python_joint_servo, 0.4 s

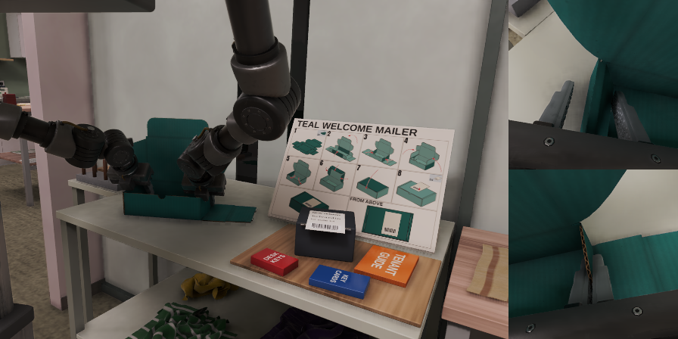R joints 33 13 -74 61 8 -44 67, 613 -113 23, 68 3 -73, 5 -100 0, 2. L joints 26 8 -60 64 16 -50 50, 604 97 36, 67 3 -74, 5 -100 1, 48. Torso joints 945. Base. Camera -385 -404 350, 96 16 -22, 17 -99 3
right.servo_j([0.580, 0.226, -1.297, 1.064, 0.133, -0.766, 1.173])
right.gripper.move(0.002)
left.servo_j([0.457, 0.134, -1.055, 1.113, 0.286, -0.865, 0.874])
left.gripper.move(0.048)
torso.move(0.945)
base.move(0.000, 0.000, 0.000)

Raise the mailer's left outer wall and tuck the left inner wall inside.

right.servo_j([0.576, 0.212, -1.324, 1.027, 0.173, -0.737, 1.168])
right.gripper.move(0.000)
left.servo_j([0.465, 0.134, -1.060, 1.100, 0.275, -0.860, 0.891])
left.gripper.move(0.008)
